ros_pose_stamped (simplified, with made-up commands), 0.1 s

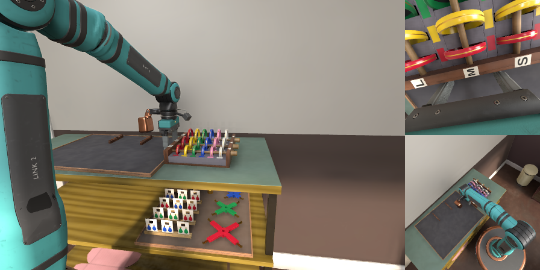R 554 -279 23, 0 0 -100, -93 36 0, 90. Camera -341 -292 314, 95 -13 -27, -14 -99 -3
pose: {position: {x: 0.5541, y: -0.2795, z: 0.0226}, orientation: {x: -0.567, y: 0.824, z: 0.002, w: 0.000}}
gripper: {position: 0.0896}

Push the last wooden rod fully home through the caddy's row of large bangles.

pose: {position: {x: 0.5514, y: -0.2875, z: 0.0223}, orientation: {x: -0.567, y: 0.824, z: 0.001, w: 0.000}}
